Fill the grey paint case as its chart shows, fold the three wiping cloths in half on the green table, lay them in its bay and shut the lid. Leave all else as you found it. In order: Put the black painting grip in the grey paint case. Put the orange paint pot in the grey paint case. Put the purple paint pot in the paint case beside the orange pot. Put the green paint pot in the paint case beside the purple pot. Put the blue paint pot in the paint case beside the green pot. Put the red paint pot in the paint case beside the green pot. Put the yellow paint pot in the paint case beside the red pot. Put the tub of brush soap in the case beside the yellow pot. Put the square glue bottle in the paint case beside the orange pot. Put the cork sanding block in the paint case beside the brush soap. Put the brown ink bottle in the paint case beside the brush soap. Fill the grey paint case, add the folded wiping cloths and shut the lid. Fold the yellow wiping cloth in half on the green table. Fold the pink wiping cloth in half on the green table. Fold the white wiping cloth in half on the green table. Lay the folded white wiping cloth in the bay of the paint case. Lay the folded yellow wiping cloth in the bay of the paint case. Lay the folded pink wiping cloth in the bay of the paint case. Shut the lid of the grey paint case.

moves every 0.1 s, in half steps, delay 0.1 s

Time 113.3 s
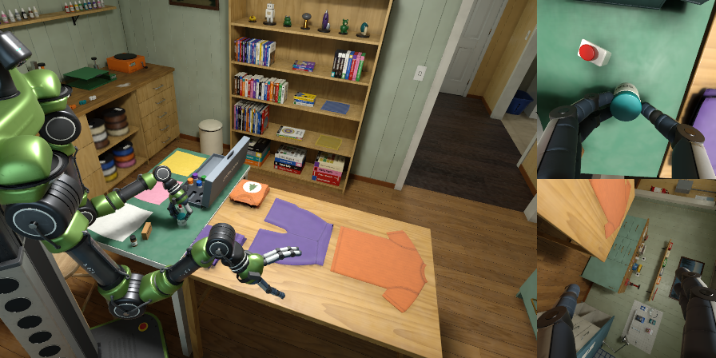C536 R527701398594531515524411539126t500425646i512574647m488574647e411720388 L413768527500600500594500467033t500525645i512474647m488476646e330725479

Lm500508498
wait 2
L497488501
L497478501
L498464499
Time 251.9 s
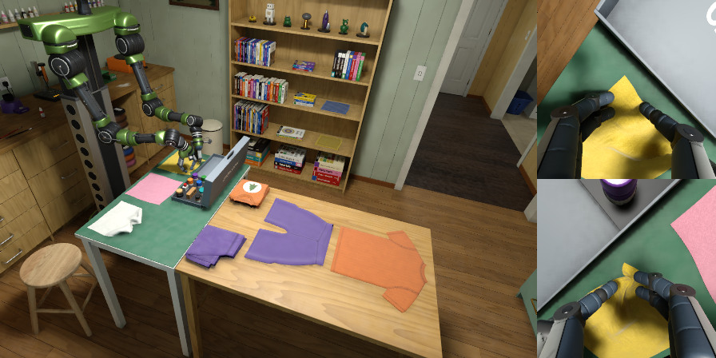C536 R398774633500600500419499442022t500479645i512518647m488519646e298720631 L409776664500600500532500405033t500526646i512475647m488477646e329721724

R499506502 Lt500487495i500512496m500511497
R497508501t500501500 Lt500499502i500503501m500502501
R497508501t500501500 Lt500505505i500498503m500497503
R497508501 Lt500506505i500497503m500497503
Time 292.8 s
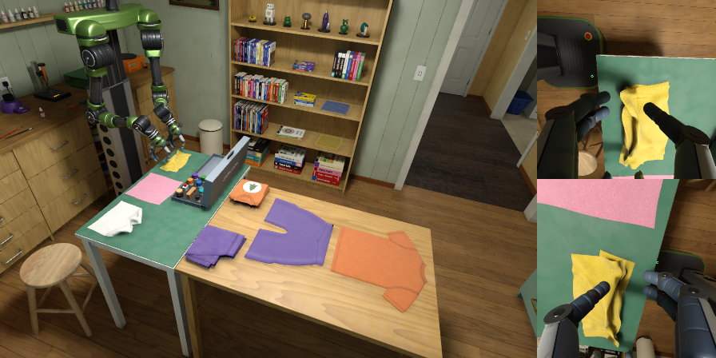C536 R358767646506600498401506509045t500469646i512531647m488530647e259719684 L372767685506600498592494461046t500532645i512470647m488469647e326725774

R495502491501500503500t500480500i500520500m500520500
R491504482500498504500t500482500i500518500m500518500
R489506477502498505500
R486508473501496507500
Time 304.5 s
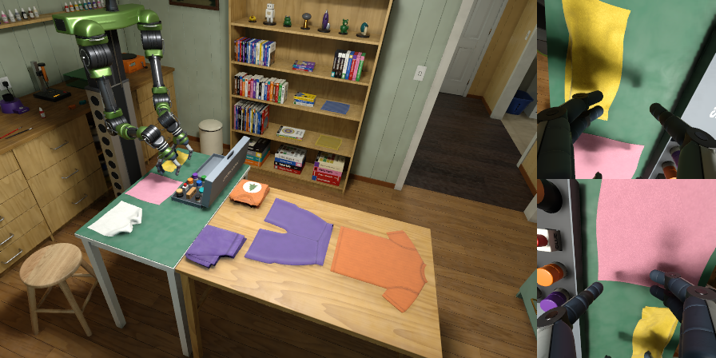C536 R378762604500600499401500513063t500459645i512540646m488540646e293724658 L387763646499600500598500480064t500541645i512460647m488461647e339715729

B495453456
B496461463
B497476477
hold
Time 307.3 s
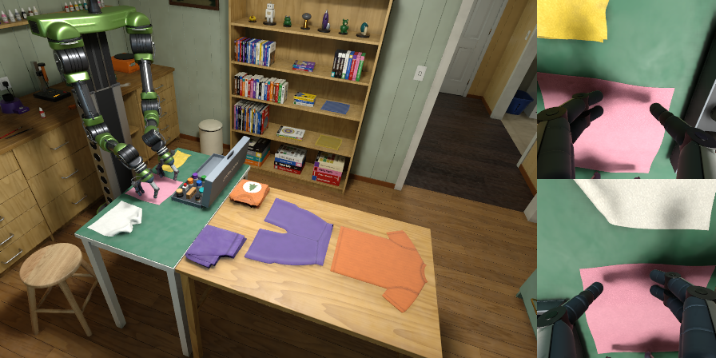C536 R361772569499600500404499529063t500459645i512540646m488540646e282722633 L377772610499600500594501467064t500541645i512460647m488461647e335711698

R504518500 L504518500
R501514503500502500500 L502514501
R499510502 L499510502
R499508502 L499508502
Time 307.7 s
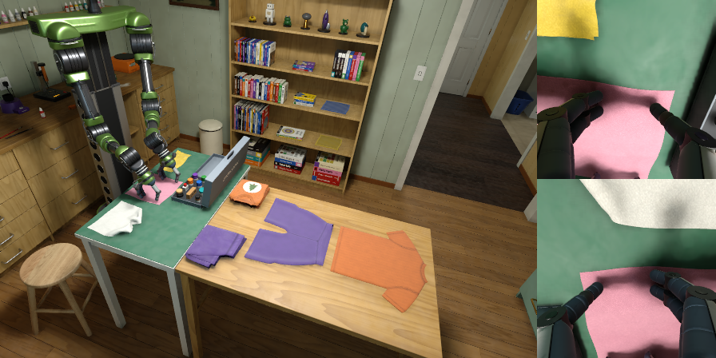C536 R363776568499600500404499529063t500459645i512540646m488540646e283722632 L378776609499600500594501466064t500541645i512460647m488461647e335710697

hold
R499502502 L499502502
hold
Lm500499499
hold
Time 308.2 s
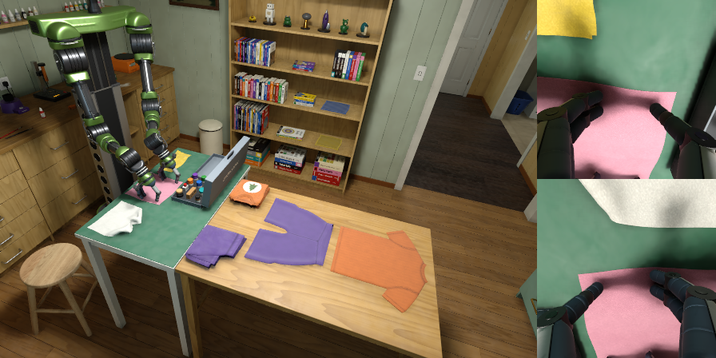C536 R363777568499600500405499530063t500459645i512540646m488540646e283722632 L378777609499600500594501466064t500541645i512460647m488460647e335710697

hold
Rt500508500i500492500m500492500 Lt500492500i500509500m500509500
Rt500512500i500488500m500488500 Lt500488500i500512500m500512500
Rt500512500i500488500m500488500 Lt500488500i500512500m500512500
Rt500512500i500488500m500488500 Lt500488500i500512500m500512500
Rt500504499i500497499m500497499 Lt500496499i500504499m500502500
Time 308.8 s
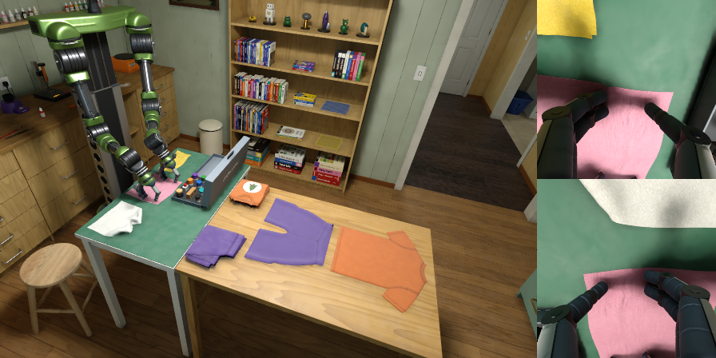C536 R363777568499600500405499530046t500467645i512530647m488530647e283722632 L378776609499600500594501467046t500532646i512467647m488470646e335710697

Rt500513497i500491498m500491498 Lt500488496i500511497m500508498
Rt500520494i500485496m500485496 Lt500480493i500517495m500514496
Rt500520493i500484496m500485496 Lt500480493i500517495m500516495
Rt500514495i500487497m500488497 Lt500486496i500512497m500512497
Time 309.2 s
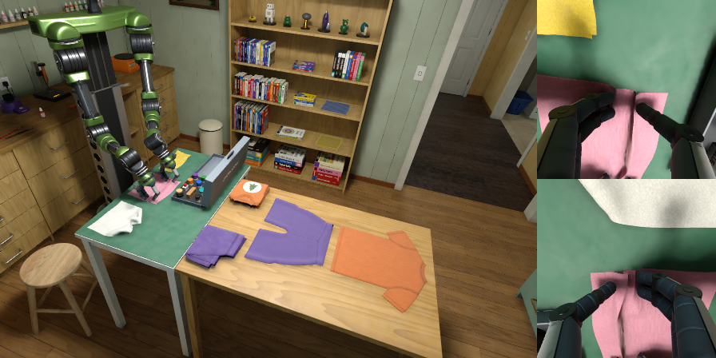C536 R362777568499600500405499530020t500482643i512519645m488519645e283722632 L378777609499600500594501467021t500518642i512479645m488481645e335710697

Rt500504500i500495500m500495500 Lt500496500i500506500m500506500
Rt500497504i500500502m500500502 Lt500503503i500500502m500500502
Rt500495504i500502502 Lt500505504m500498502
Rt500495503i500502502m500502502 Lt500505504i500497502m500498502
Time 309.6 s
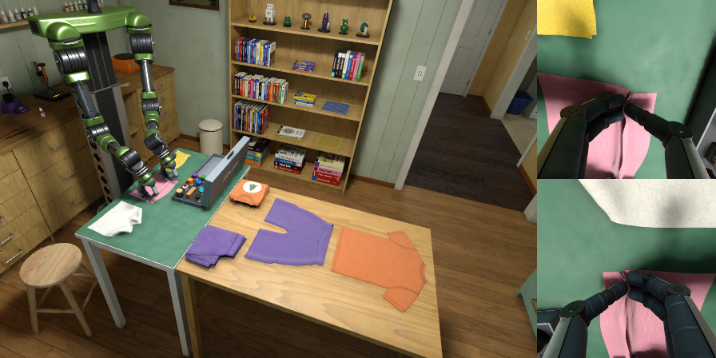C536 R362777568499600500405499530000t500492640i512509643m488509643e283722632 L378777609499600500594501466000t500507640i512490643m488491643e335710697

Rt500497502 Lt500504503i500497502m500498502
Rt500497502i500502501m500502501 Lt500503502m500498502
Lt500502501
Rt500498501i500502501 Li500499501
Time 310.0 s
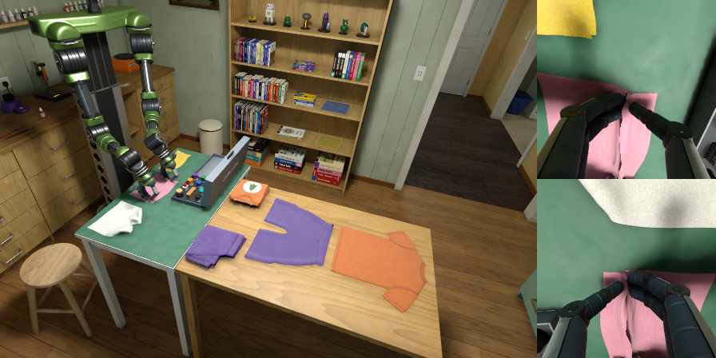C536 R363777568499600500405499530007t500487644i512511645m488511645e283722632 L378777609499600500594501466008t500512644i512486645m488488645e335710697

Rm500501501 Lt500501501
Rt500498501m500501501 Lt500501501
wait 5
L500500504
hold
hold
hold
Rt500504499i500497499m500496499 Lt500496498i500504499m500504499
Rt500512495i500490496m500489496 Lt500487494i500510496m500510496
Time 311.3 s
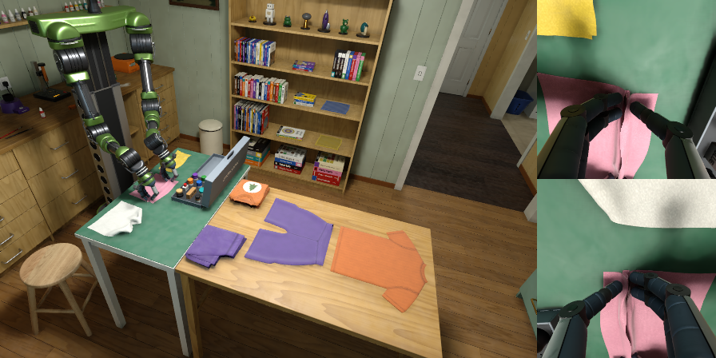C536 R362777568499600500405499530010t500486645i512513646m488513646e283722632 L378777609499600500594501466010t500513645i512486646m488487646e335710697

Rt500521490i500483493m500483493 Lt500479489i500517493m500517493
Rt500520489i500484493m500484492 Lt500481490i500516493m500516493
Ri500485494
Rm500486494 Lm500515493
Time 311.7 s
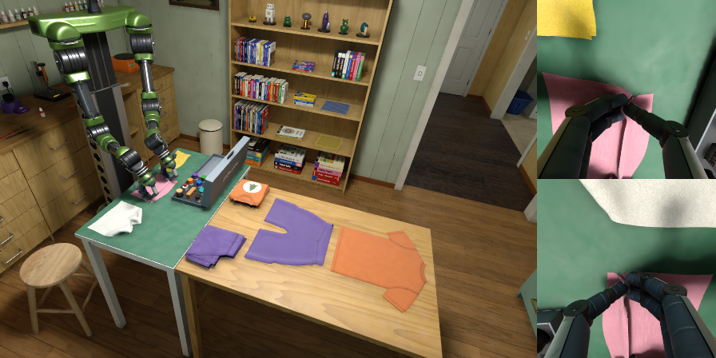C536 R363777568499600500405499530000t500494642i512507644m488505644e283722632 L378777609499600500594501466000t500504641i512493643m488493644e335710697

Li500513494
R499500502i500485493
Rm500486493
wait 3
R499494502 L499494502
R497488501 L499488502
R496480503 L498482504
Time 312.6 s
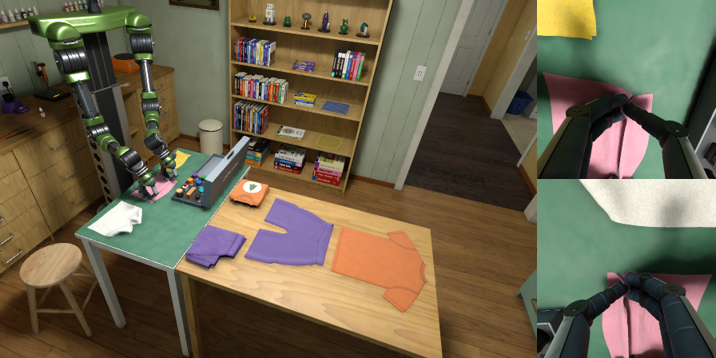C536 R363777568499600500405499530000t500494642i512506644m488505644e283722632 L378777609499600500594501466000t500504641i512493643m488493644e335710697

R496476503t500517490 L498476504t500485492
R496472503 L497474505
R496472503 L497472505
R497474501 L498474504
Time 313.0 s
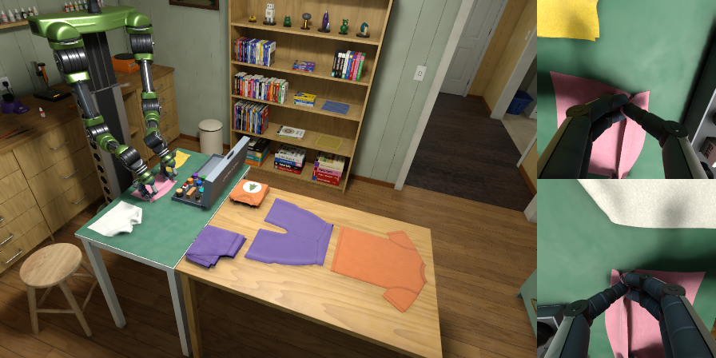C536 R362774568499600500405499530000t500494642i512506644m488505644e283722633 L378774609499600500594501466000t500504641i512493644m488493644e335711698

R499478502 L498480504
R499484502 L498486504
hold
hold
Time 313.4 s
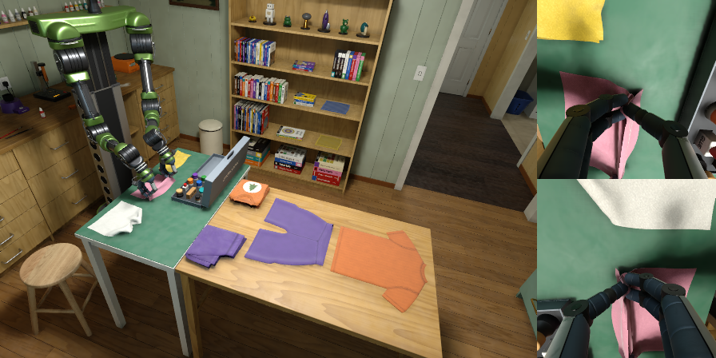C536 R362771568499600500405499530000t500494642i512506644m488505644e283722633 L378771610499600500594501466000t500504641i512493644m488493644e335711698

hold
hold
R496490503499500497500 L498488504
R494480504 L496480505499498497500
R492468503498500495500 L493468505498498495500
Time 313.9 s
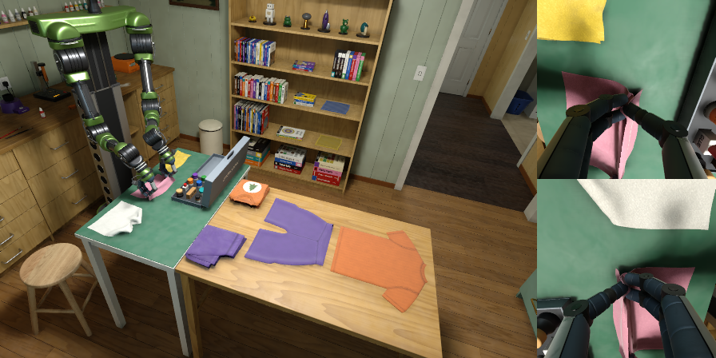C536 R362770568499600500405499530000t500494642i512506644m488505644e283722633 L378770610499600500594501466000t500504641i512493644m488493644e335711698

R491458505498500495500 L490462506
R490454506497500492500 L488454505497500492500
R490450506497500492500 L488450507497500492500
R488450505497500492500 L488448505497500492500
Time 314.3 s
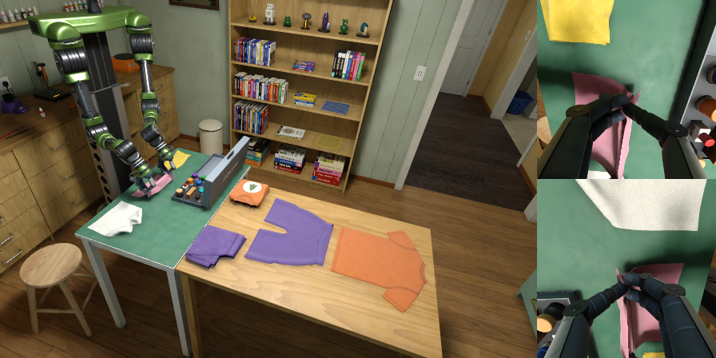C536 R361764569502600499405502530000t500494642i512506644m488505644e281722634 L376764610502600499594498467000t500504641i512493644m488493644e334712699

R488448505497500492500 L490448506497500492500
R491448505495500491500 L493448505497500492500
R494448504496500489500 L495450506496500489500
R498450504496500489500 L496450505496500489500
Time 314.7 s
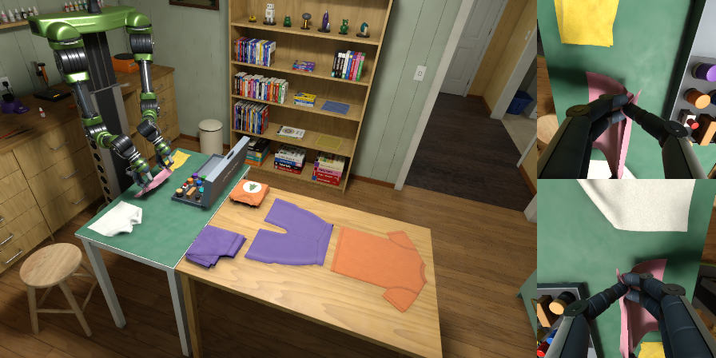C536 R359757569506600498405507530000t500494642i512506644m488505644e279723635 L375757610506600498594493467000t500504641i512493644m488493644e332713700

R499450502495500487500 L498452504495500487500
R502452501495500487500 L502452501495500487500
R502452501495500487500 L504452502495500487500
R504454502495500487500 L504454502495500487500
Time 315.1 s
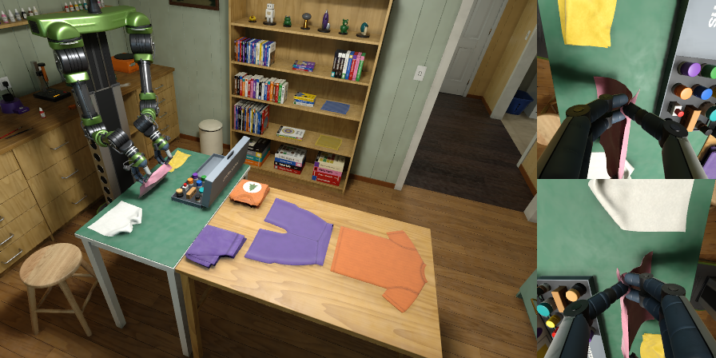C536 R360749569514599495406514530000t500494642i512506644m488505644e278723636 L375749611513599495593486467000t500504641i512493644m488493644e331714701

R504456502495500488500 L504456502495500487500
R504460502496500489500 L504462502496500489500
R502466501495500491500 L504468502497500492500
R502476501 L501476503498500495500
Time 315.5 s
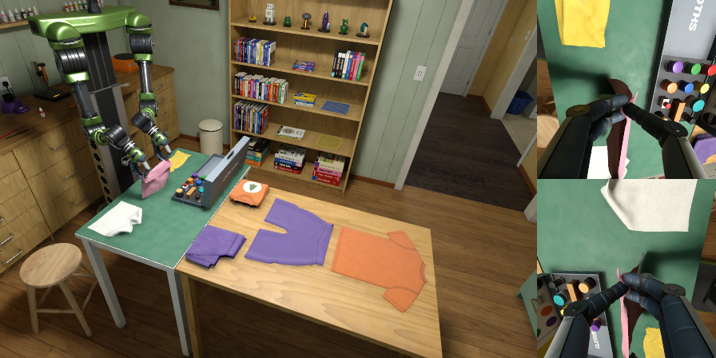C536 R360743569520598493407521529000t500494642i512506644m488505644e277723637 L376743610520598493592479468000t500504641i512493644m488493644e330714702

hold
hold
hold
hold
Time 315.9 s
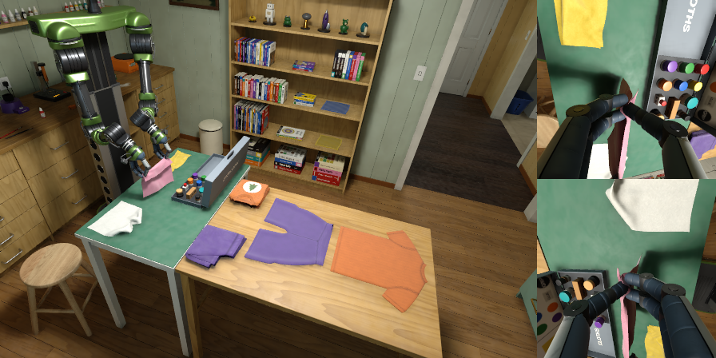C536 R361741569522597492407523529000t500494642i512506644m488505644e277723637 L376741610521597492592477468000t500504641i512493644m488493644e330714701

hold
R504502502
R507506499 L498500504
R512510497 L496500503
